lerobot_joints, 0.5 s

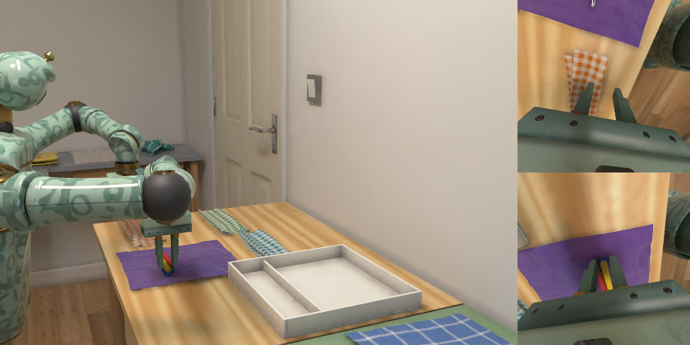R joints 110 31 -96 114 -121 102 141, 471 -98 42, -1 0 -100, -100 0 1, 22. L joints 129 49 -109 128 -109 96 -44, 438 191 82, -1 0 -100, -100 0 1, 35. Torso joints 168. Base. Camera 189 -1307 521, 39 90 -21, 92 -40 -1
{"right_j1.pos": 110.3, "right_j2.pos": 31.5, "right_j3.pos": -95.9, "right_j4.pos": 114.4, "right_j5.pos": -121.0, "right_j6.pos": 102.4, "right_j7.pos": 140.6, "right_grip.pos": 20, "left_j1.pos": 128.6, "left_j2.pos": 49.0, "left_j3.pos": -108.9, "left_j4.pos": 127.6, "left_j5.pos": -109.0, "left_j6.pos": 95.6, "left_j7.pos": -43.7, "left_grip.pos": 32, "t1.pos": 168.1, "forward.pos": 0.0, "left.pos": 0.0, "turn_left.pos": 0.0}

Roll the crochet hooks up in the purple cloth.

{"right_j1.pos": 111.3, "right_j2.pos": 34.1, "right_j3.pos": -95.0, "right_j4.pos": 119.2, "right_j5.pos": -120.5, "right_j6.pos": 103.9, "right_j7.pos": 142.1, "right_grip.pos": 24, "left_j1.pos": 124.7, "left_j2.pos": 40.6, "left_j3.pos": -106.0, "left_j4.pos": 128.3, "left_j5.pos": -110.0, "left_j6.pos": 93.8, "left_j7.pos": -33.2, "left_grip.pos": 32, "t1.pos": 168.1, "forward.pos": 0.0, "left.pos": 0.0, "turn_left.pos": 0.0}
